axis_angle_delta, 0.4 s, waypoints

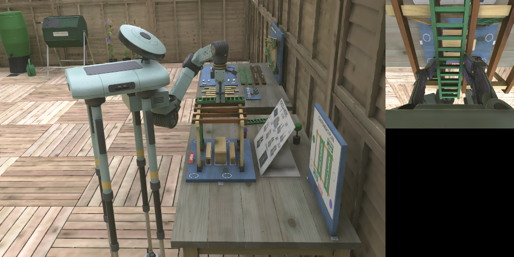R 476 -162 334, 0 0 -100, -42 -91 -1, 59. Base. Camera -305 -1862 962, 32 86 -39, 93 -36 -4

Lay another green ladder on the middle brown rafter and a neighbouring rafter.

position: -0.9 -0.8 -0.9; rotation: -0.65 0.75 -0.12 0.4; gripper: 4.9
